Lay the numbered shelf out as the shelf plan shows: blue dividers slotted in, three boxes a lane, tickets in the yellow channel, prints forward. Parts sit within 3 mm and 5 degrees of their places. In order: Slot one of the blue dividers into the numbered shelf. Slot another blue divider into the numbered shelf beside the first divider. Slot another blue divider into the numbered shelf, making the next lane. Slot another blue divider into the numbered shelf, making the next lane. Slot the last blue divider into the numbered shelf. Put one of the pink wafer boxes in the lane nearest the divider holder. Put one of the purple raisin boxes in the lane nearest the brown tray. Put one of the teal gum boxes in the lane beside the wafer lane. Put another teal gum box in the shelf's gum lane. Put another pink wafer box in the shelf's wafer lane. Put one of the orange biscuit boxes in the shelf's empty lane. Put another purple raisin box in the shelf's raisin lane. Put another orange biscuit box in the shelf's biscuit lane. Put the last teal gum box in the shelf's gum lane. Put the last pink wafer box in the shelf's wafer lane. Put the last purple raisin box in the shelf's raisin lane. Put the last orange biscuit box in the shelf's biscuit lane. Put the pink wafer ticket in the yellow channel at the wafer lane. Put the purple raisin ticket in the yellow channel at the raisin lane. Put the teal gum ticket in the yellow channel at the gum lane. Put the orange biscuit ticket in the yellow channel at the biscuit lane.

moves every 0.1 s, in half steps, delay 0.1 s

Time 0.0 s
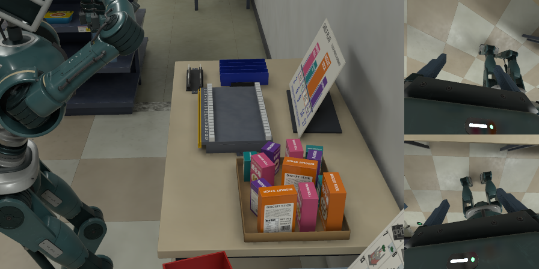C531 R433656630501600500526500403110e454614559 L403682713499600500527500404110e330636732

hold
R500496500 L500496500
R500482500e500482500 L500482500e500482500
R500466500e500464500 L500466500e500464500
R500454500e500456500 L500456500e500456500
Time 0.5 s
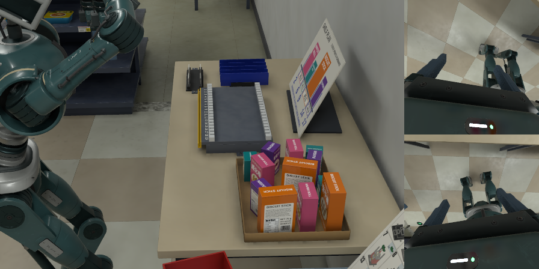C531 R433653630500600500526500403110e454613559 L403679713499600499527500404110e330635732

R500448500e498454501 L500448500e503458501
R500452500e498456501 L500450500e503458501
R500458500e500458500 L500458500e500458500
R500458500e500458500 L500460500e500458500
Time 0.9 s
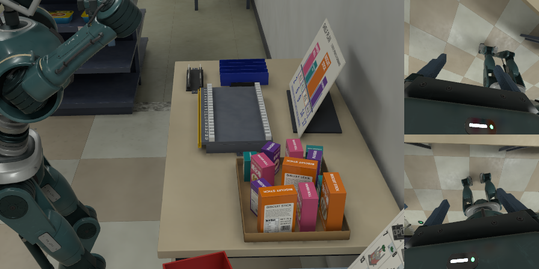C531 R433642630501600500526500403110e454603559 L402668713499600499527500404110e331625732

R500460500e500460500 L500460500e500458500
R500466500e502462499 L500464500e500460500
R500476500e504468499 L500476500e497464499
Re502484499
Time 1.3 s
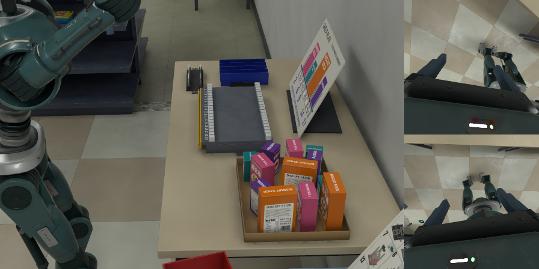C531 R433634630501600500526500403110e454594559 L402660713499600500527500404110e330616732

hold
hold
hold
hold
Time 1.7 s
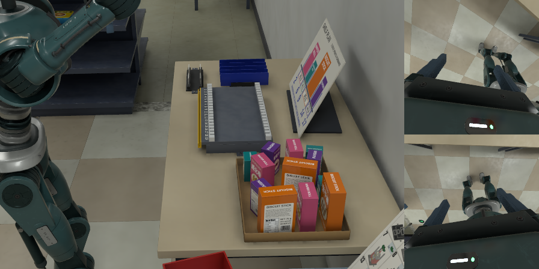C531 R433634630501600500526500403110e454592559 L402660713499600500527500404110e330614732

R504508485 L500500500500500500460
R512518465 L500500500500500500460
R523532438 L502500499500500500460
R531542418 L502500499500500500460
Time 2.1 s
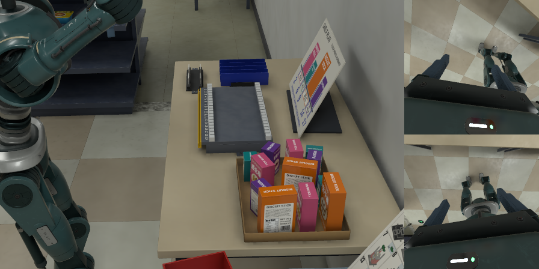C531 R434636625501600500526500403110e455593555 L402660713499600499527500404093e330614732

R533548407e511538400 L500500500500500500460
R534550401e503542394 L499500498500500500460
R534550401e494550392 L499500498500500500460
R536550400e483556393 L500500500500500500462
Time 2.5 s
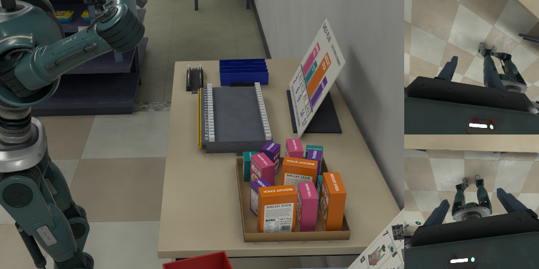C531 R442647604500600501526500403110e458602534 L402660713499600499527500404057e330614732

R535550403e472556396
R535550403e463558400
R534550401e451558403
R534552401e439558408
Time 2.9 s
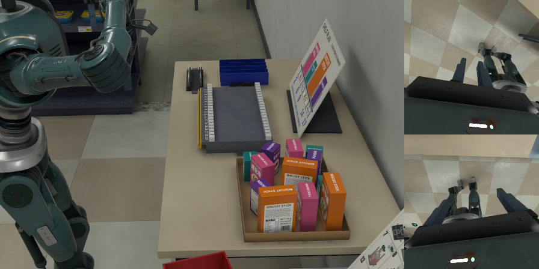C531 R450659582500600500526500403110e452615511 L402660713499600499527499404024e330614732

R535550403e432554418
R535550403
R535548406
R532544412
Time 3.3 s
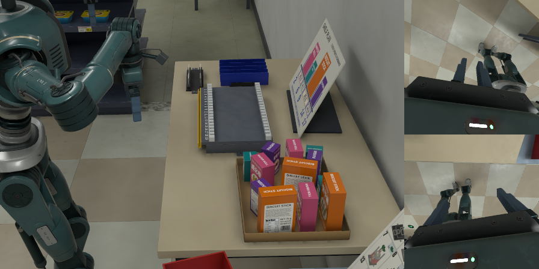C531 R457670560500600500526500403110e437628492 L403660713499600499527499404024e330614732

R527534433
R518522456
R510510479
hold
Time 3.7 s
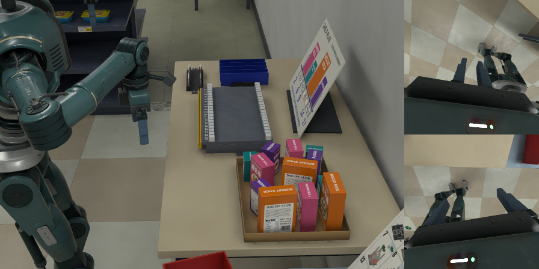C531 R462677547500600500526500403110e424634484 L402660713499600499527499404024e330614732

hold
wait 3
L501502502
L507506503497498499500
L513512505495494496500e506518508
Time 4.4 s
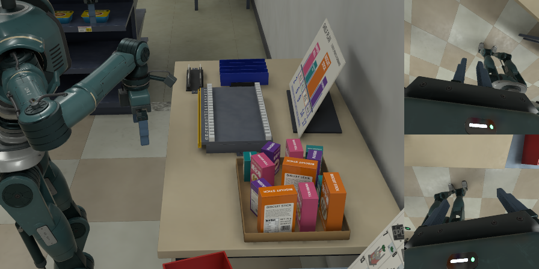C531 R462677547500600500526500403110e424634483 L403660713499600499527500404024e330614732

L520520511492492496500e506530513
L526528514489492495500e511540516
L532536512488490493500e521546517
L541542511488490493500e525550519
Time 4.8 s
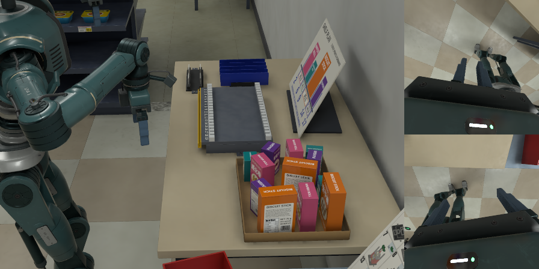C531 R462677547500600500526500403110e424634483 L407664715502600493532493405024e332620734

L547550509488490496500e534552521
L553556503488490496500e541552521
L559562498489492498500
L563562493493496500500
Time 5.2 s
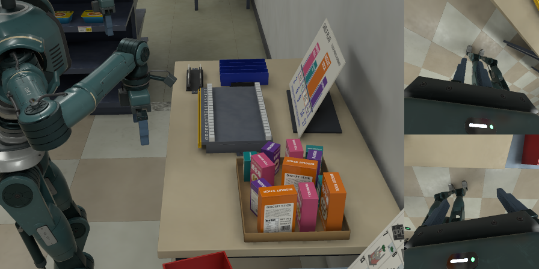C531 R462677547500600500526500403110e424634483 L417675716506598484539483409024e340632739

Re498500501 L563564489497498502500e567544512
L562564484502500503500e569532509
L561558483505502504500e574520505
L558554482508502504500e573518501
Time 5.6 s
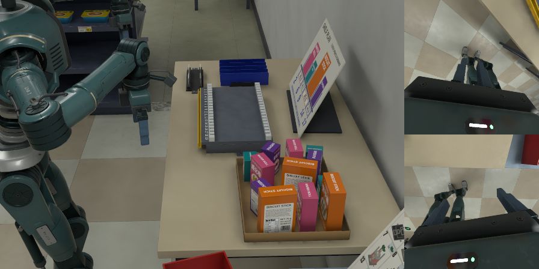C531 R462677547500600500526499403110e424634483 L430690714505598481541481411024e354641741

L555548484511504502500e567510498
L547544487514504503500e564500495
L542536491514504503500e560496493
L535528495514504503500e550494492
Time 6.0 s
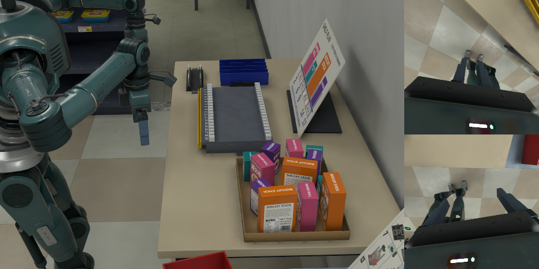C531 R462677547500600500526500403110e424635483 L442701710501599489539489408024e370644741

L528522498513504501500e539494493
L522516500512504499500e532496493
L514510500509502499500e521494495
L507504500
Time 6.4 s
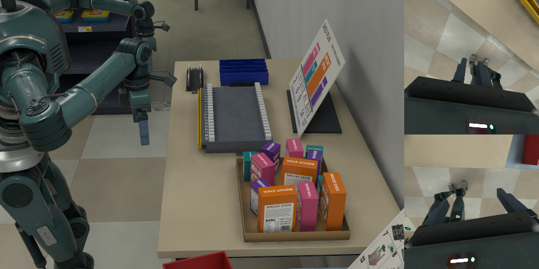C531 R462677547500600500526500403110e424635483 L449706710500600498536498407024e379643739

hold
hold
hold
B501501499
B503503497
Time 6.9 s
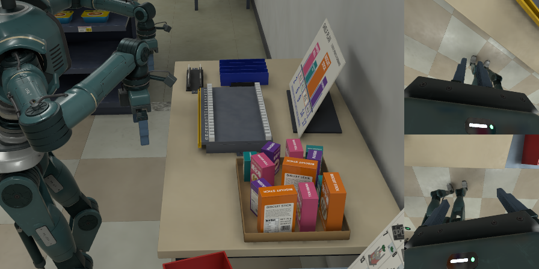C531 R462677547500600500526500403110e424635483 L450707710500600500535500406024e381642739

B508508494
B513513490
B517518487
B521521484
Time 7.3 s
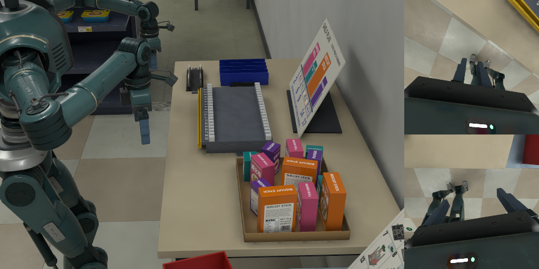C531 R463677549500600500524500403110e424635486 L454707712501600500534500406024e385642743

B525525480
B529528477
B532531475
B534533474
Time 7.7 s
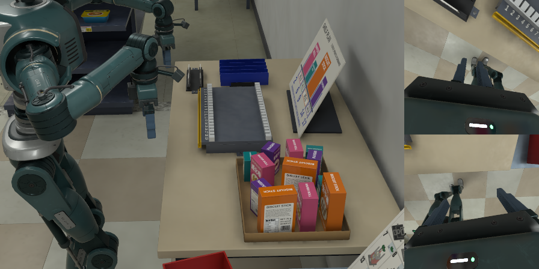C531 R467677556500600500519500402110e425635496 L467707719500600500528500404024e401642754

B535534473
B536535472
B537536471
B537536471
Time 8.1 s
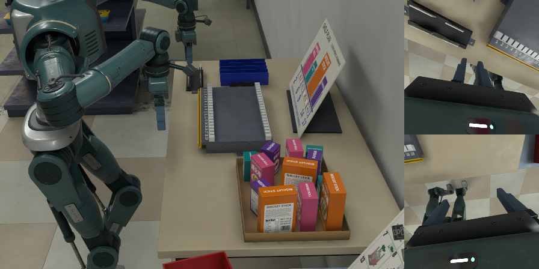C531 R474677566500600500510500401110e427635510 L488707729500600500520500402024e424642769

B536535472
B534533473
B532531475
B530529477
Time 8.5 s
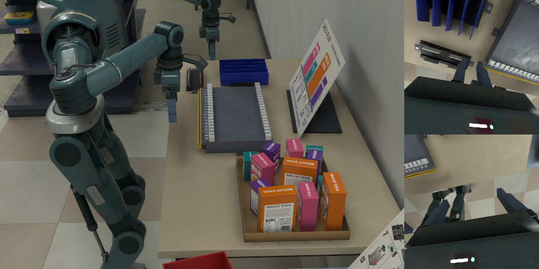C531 R482677576500600500502500400110e430635524 L510707737500600500511500401024e450642782

B526526479
B523523482
B519519485
B515515488
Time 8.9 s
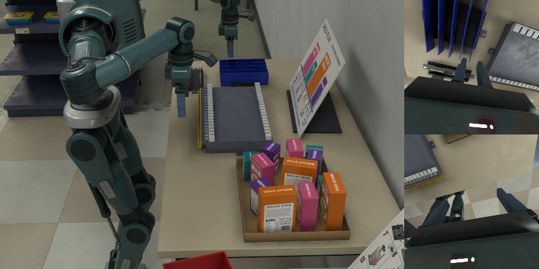C531 R488677583500600499495499400110e433635534 L527707742500600500505500400024e470642791

B510510492
B505505496
hold
hold
